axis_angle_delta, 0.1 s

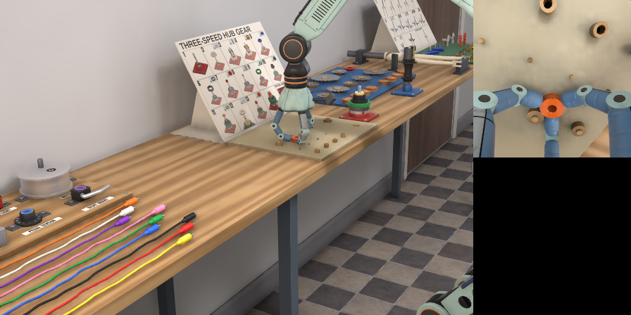R 458 229 10, 0 0 -100, -4 100 0, 25, tips 0 -21 132, 18 10 133, -17 9 133. Base. Camera -612 1503 551, 67 -66 -33, -71 -70 -4

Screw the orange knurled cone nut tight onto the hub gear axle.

position: 0.0 0.0 0.0; gripper: 0.7; thumb: 0.0 0.7 -0.4; index: -1.1 -0.6 -0.7; middle: 1.1 -0.6 -0.8
